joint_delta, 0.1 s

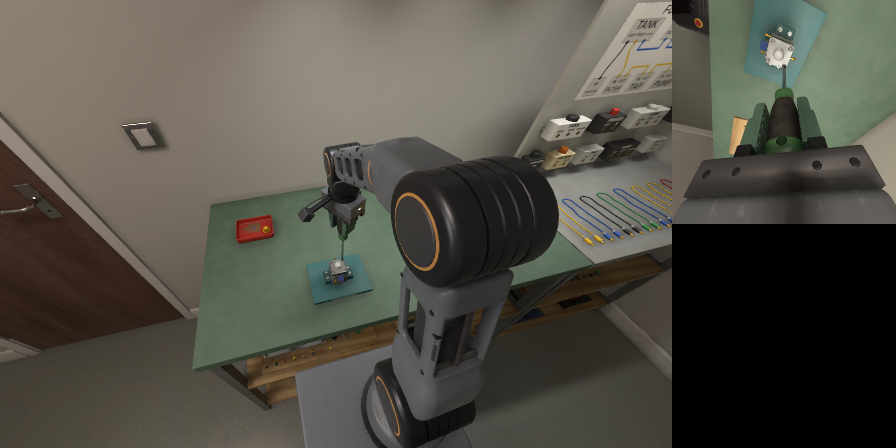R joints -2 7 113 0 60 -119, 444 14 232, 0 0 -100, 86 52 0, 31. Torso joints 567. Base. Head -15 47. Camera 16 146 715, 66 -18 -73, -26 -97 0

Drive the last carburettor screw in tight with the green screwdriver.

R502506497503502797492
